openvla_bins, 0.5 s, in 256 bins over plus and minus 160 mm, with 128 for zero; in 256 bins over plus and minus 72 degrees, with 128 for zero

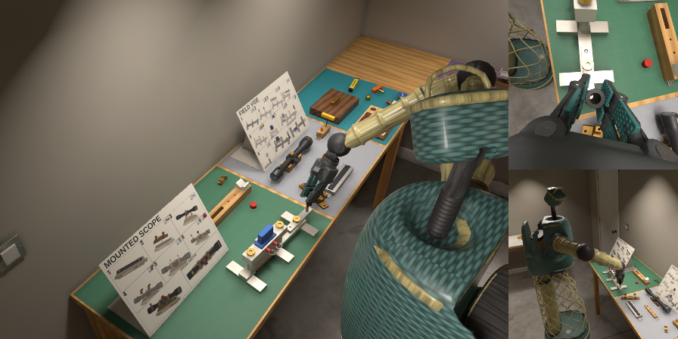R 211 100 1715, -41 82 41, -50 -57 65, 22. Base. Camera 1347, 1 -75 -66

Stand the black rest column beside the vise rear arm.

123 133 132 128 129 127 0 128 128 128
